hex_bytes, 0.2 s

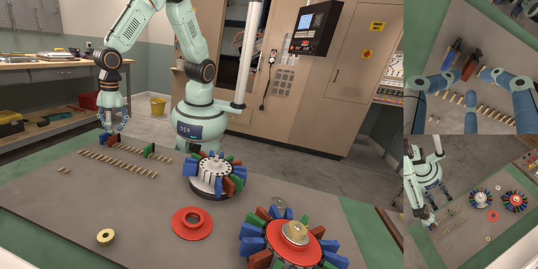R -305 325 713, 0 100 0, 94 0 -33, 32, tips 0 -24 147, 21 12 146, -21 12 146. Base. Camera 1208, 5 40 92, 99 -11 0

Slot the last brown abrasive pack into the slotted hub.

7FD8058DD800800800D438008398037D87E68018337E7801800800800
